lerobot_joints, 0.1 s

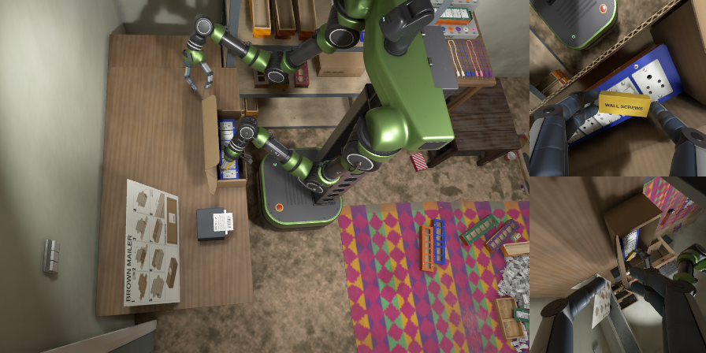R joints 20 22 95 42 -97 -154, 569 -222 992, -20 78 -59, -91 8 41, 34, tips 0 -26 145, 12 25 147, -12 25 147. L joints -32 1 112 -38 -100 -107, 459 59 870, 5 -7 -100, 64 77 -3, 70, tips 0 53 145, 12 -34 147, -12 -35 147. Torso joints 628. Base. Camera 562 626 2367, -15 -31 -94, -99 9 13
{"right_j1.pos": 19.9, "right_j2.pos": 21.7, "right_j3.pos": 94.9, "right_j4.pos": 41.8, "right_j5.pos": -97.1, "right_j6.pos": -154.5, "right_grip.pos": 27, "right_thumb_x.pos": 0.0, "right_thumb_y.pos": -26.1, "right_thumb_z.pos": 145.5, "right_index_x.pos": 11.5, "right_index_y.pos": 25.2, "right_index_z.pos": 146.6, "right_middle_x.pos": -11.5, "right_middle_y.pos": 25.0, "right_middle_z.pos": 146.8, "left_j1.pos": -31.8, "left_j2.pos": 1.4, "left_j3.pos": 111.6, "left_j4.pos": -38.2, "left_j5.pos": -99.6, "left_j6.pos": -107.0, "left_grip.pos": 56, "left_thumb_x.pos": 0.0, "left_thumb_y.pos": 53.0, "left_thumb_z.pos": 145.2, "left_index_x.pos": 11.5, "left_index_y.pos": -34.3, "left_index_z.pos": 146.9, "left_middle_x.pos": -11.5, "left_middle_y.pos": -34.5, "left_middle_z.pos": 146.7, "t1.pos": 628.1, "forward.pos": 0.0, "left.pos": 0.0, "turn_left.pos": 0.0}

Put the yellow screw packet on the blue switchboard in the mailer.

{"right_j1.pos": 19.9, "right_j2.pos": 21.6, "right_j3.pos": 94.9, "right_j4.pos": 41.8, "right_j5.pos": -97.1, "right_j6.pos": -154.5, "right_grip.pos": 27, "right_thumb_x.pos": 0.0, "right_thumb_y.pos": -25.8, "right_thumb_z.pos": 145.3, "right_index_x.pos": 11.5, "right_index_y.pos": 24.6, "right_index_z.pos": 145.9, "right_middle_x.pos": -11.5, "right_middle_y.pos": 25.4, "right_middle_z.pos": 146.2, "left_j1.pos": -31.7, "left_j2.pos": 1.9, "left_j3.pos": 113.1, "left_j4.pos": -38.3, "left_j5.pos": -101.0, "left_j6.pos": -108.3, "left_grip.pos": 71, "left_thumb_x.pos": 0.0, "left_thumb_y.pos": 58.0, "left_thumb_z.pos": 145.2, "left_index_x.pos": 11.5, "left_index_y.pos": -49.3, "left_index_z.pos": 146.9, "left_middle_x.pos": -11.5, "left_middle_y.pos": -49.5, "left_middle_z.pos": 146.7, "t1.pos": 628.2, "forward.pos": 0.0, "left.pos": -0.1, "turn_left.pos": 0.0}
